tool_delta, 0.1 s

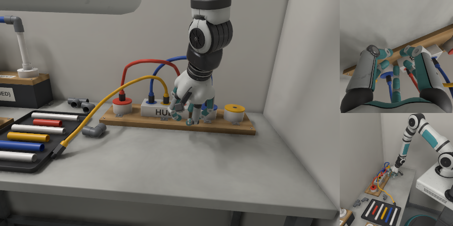R 60 251 584, -9 90 43, -17 -44 88, 37, tips 0 -27 146, 25 -8 146, 15 22 146, -16 22 147, -25 -8 147. Base. Camera 321, 2 39 92, 100 -4 0

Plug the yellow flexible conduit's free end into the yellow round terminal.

R508499499500501502502t500499500i501500500m500500500r499500500l499500500 B500500500
